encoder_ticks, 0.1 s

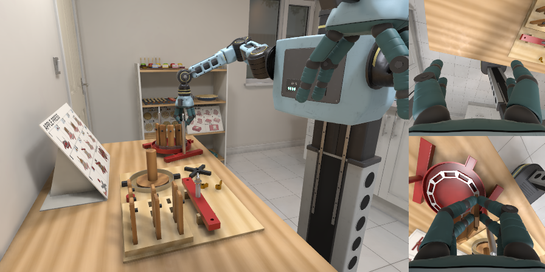R joints 62 123 -87 107 -80 66 36, 216 -591 927, 0 1 -100, -58 81 1, 0, tips 19 -6 130, 19 7 130, -19 11 131, -19 -12 130. L joints 126 66 -99 108 -68 108 -45, 409 291 1167, 0 0 -100, 0 -100 0, 112, tips 19 66 131, 19 -66 131, -19 -66 131, -19 66 131. Torso joints 721. Base. Camera 744 470 1212, -49 -82 -28, -86 51 0
2753,3451,1053,3264,1136,2796,2458,0,19,-6,130,19,7,130,-19,11,131,-19,-12,130,3477,2794,920,3278,1270,3272,1532,112,19,66,131,19,-66,131,-19,-66,131,-19,66,131,721,0,0,2048

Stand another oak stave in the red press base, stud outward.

2753,3450,1052,3264,1135,2796,2458,0,19,-10,131,19,11,130,-19,12,130,-19,-13,130,3477,2793,920,3277,1270,3272,1532,112,19,66,131,19,-66,131,-19,-66,131,-19,66,131,721,0,0,2048
